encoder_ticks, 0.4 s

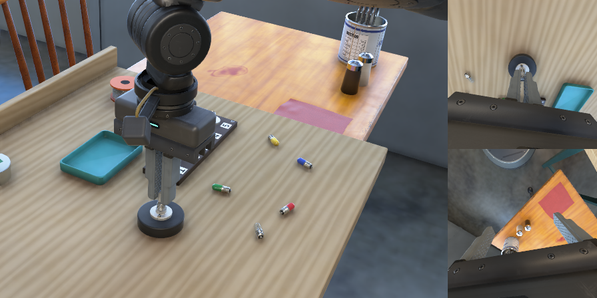R joints 149 -10 -132 96 -27 52 -156, 456 27 247, 0 0 -100, 0 100 0, 110. L joints 22 110 -41 104 -68 14 37, 272 671 53, 0 0 -100, 86 52 0, 8. Torso joints 666. Camera -246 926 486, 71 -46 -54, -50 -86 9
3741,1931,545,3140,1736,2641,276,110,2297,3300,1579,3226,1273,2204,2465,8,666

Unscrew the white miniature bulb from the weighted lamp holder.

3741,1930,544,3137,1736,2644,275,110,2324,3291,1567,3223,1258,2197,3079,0,665
